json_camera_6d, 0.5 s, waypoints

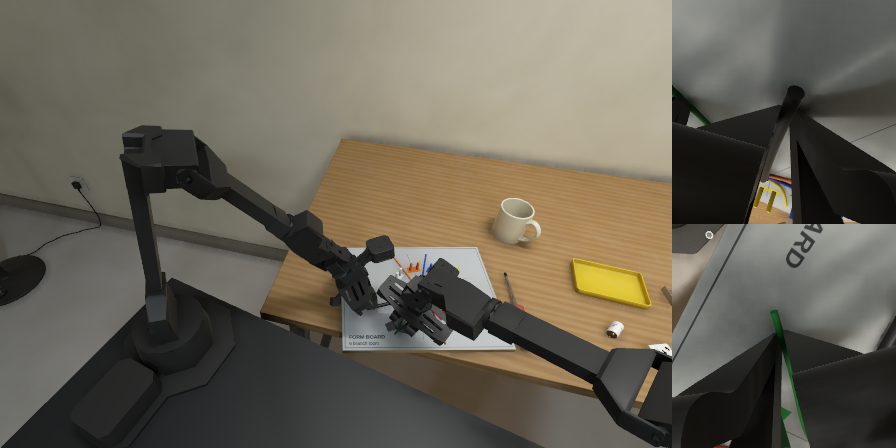R 136 211 768, -11 55 83, -75 -59 30, 3. L 83 172 806, 55 60 58, -24 -54 80, 7. Camera 1511, 0 -72 -69
{"right": {"position": [0.136, 0.211, 0.768], "rotation": [-0.655, 0.589, -0.473, -0.748, -0.594, 0.296], "gripper": 0.003}, "left": {"position": [0.083, 0.172, 0.806], "rotation": [-0.797, 0.584, 0.154, -0.244, -0.545, 0.803], "gripper": 0.007}}

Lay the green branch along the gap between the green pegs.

{"right": {"position": [0.145, 0.187, 0.749], "rotation": [-0.571, 0.568, -0.593, -0.804, -0.534, 0.263], "gripper": 0.000}, "left": {"position": [0.083, 0.172, 0.806], "rotation": [-0.796, 0.586, 0.154, -0.245, -0.544, 0.803], "gripper": 0.000}}
